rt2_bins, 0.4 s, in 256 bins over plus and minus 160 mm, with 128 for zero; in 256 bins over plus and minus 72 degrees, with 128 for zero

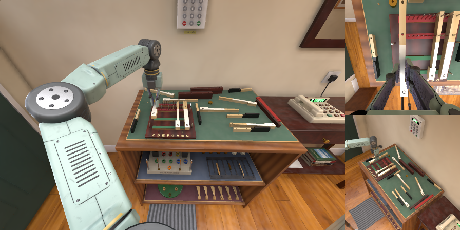R 782 -176 141, 0 0 -100, -43 -90 0, 12. Base. Camera 234 -34 519, 71 -31 -64, -40 -92 0

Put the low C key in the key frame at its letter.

0 130 131 106 128 128 129 255 128 128 128
